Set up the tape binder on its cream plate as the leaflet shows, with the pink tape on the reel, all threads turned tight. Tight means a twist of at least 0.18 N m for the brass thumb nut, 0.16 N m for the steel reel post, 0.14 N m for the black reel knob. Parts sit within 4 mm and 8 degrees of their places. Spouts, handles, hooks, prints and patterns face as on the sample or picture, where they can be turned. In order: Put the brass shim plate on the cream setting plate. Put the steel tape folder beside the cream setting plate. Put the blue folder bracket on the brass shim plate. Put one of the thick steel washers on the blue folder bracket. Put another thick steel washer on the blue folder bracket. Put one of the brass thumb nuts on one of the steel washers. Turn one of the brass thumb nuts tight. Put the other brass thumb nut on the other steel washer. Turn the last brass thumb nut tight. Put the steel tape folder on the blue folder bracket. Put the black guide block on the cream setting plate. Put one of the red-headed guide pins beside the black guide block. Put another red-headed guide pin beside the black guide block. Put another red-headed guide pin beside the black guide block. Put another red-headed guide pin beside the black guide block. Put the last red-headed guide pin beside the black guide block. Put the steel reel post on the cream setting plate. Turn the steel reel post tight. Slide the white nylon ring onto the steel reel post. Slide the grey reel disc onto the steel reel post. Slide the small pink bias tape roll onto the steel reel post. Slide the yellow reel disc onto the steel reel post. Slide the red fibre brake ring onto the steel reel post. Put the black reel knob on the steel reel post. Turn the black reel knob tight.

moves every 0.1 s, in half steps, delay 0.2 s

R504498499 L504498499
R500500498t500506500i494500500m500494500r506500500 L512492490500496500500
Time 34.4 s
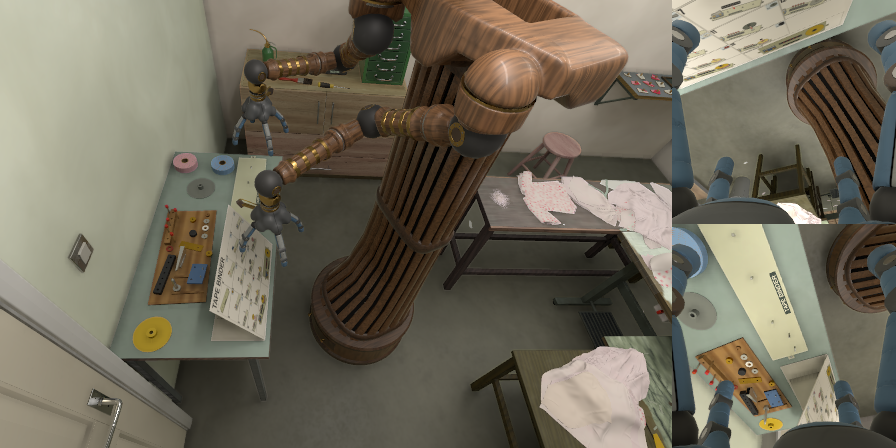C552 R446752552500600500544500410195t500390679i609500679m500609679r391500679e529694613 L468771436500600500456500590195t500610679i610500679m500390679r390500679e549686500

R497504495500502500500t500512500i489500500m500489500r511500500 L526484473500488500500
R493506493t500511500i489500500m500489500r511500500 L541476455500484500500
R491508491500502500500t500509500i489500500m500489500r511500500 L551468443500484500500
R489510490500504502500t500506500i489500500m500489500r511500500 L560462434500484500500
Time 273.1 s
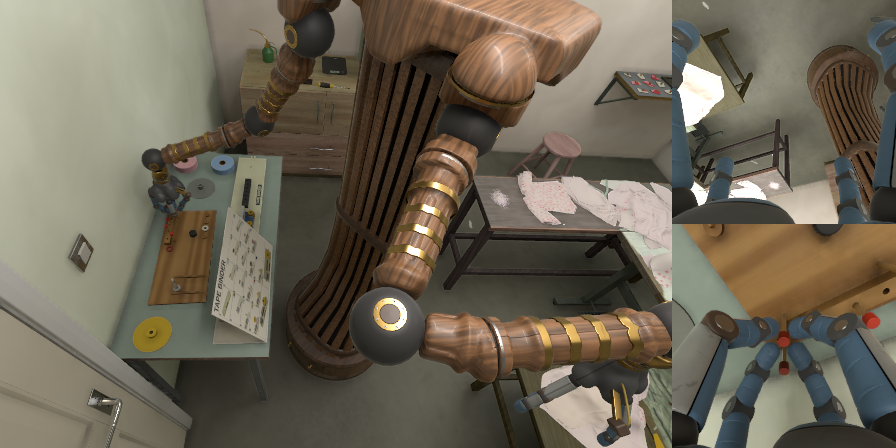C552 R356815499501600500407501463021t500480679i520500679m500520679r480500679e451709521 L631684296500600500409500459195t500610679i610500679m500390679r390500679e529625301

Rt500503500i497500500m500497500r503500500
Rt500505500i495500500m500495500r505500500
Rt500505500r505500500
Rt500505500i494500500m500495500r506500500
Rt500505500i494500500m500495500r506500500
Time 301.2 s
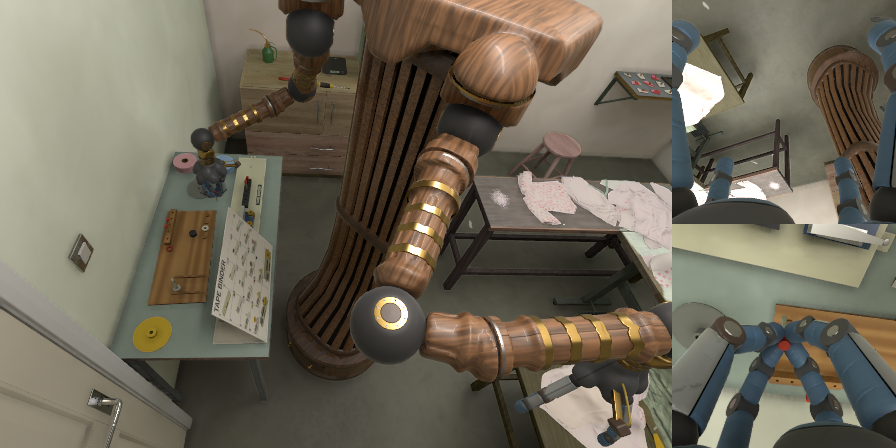C552 R401797513499600500447500415007t500487678i514500678m500514678r487500679e487697559 L631684296500600500409500459195t500610679i610500679m500390679r390500679e529625301

R570494581500512500500
R568498575501512498500e575474514
R558504564499512497500e564486500
R542510547498512499500
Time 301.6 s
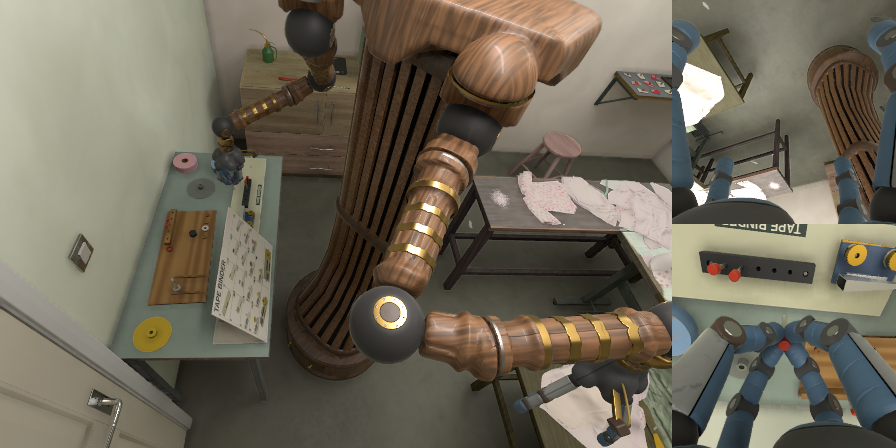C552 R414796528499600500439499420007t500487678i514500678m500514678r487500679e505689567 L631684296500600500409500459195t500610679i610500679m500390679r390500679e528625301

R527518531501512498500
R514520518501510498500
R505510509
R502502505
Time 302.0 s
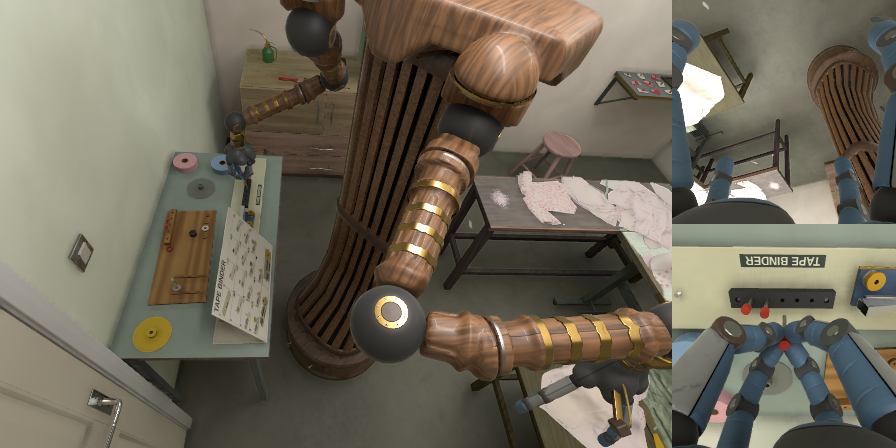C552 R424798539500600500432500426007t500487678i514500678m500514678r487500679e516687567 L631684296500600500409500459195t500610679i610500679m500390679r390500679e528625301

hold
hold
hold
hold
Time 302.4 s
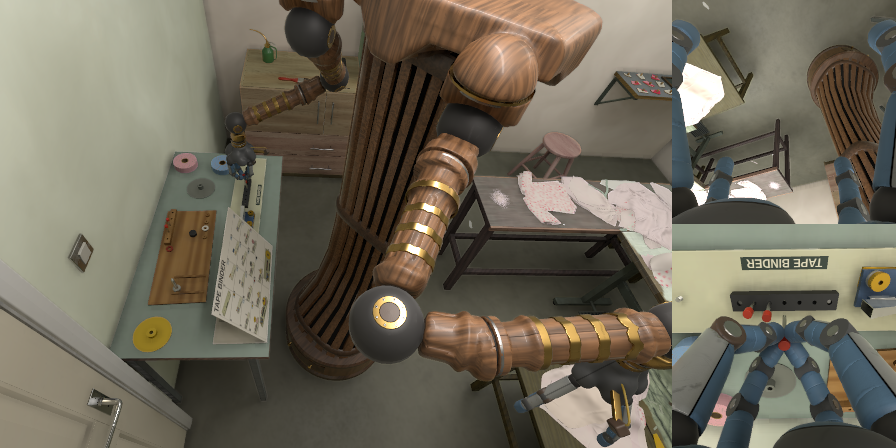C552 R425799539500600500431500428007t500487678i514500678m500514678r487500679e516688566 L631684296500600500409500459195t500610679i610500679m500390679r390500679e528625301

R502502501501502503500
R503506499502502505500
R503508499502500505500
R503510499
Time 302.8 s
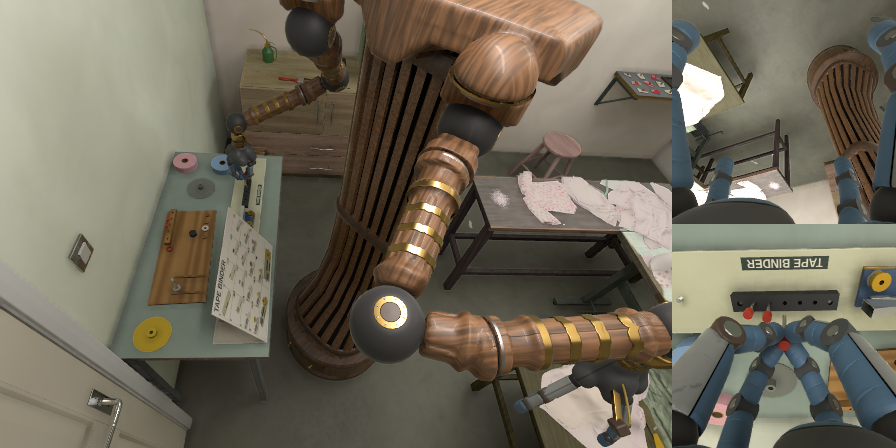C552 R425800539499600500430500428007t500487678i514500678m500514678r487500679e517688566 L631684296500600500409500459195t500610679i610500679m500390679r390500679e528625301

R502512501
R501510503
R501510503
R500510500
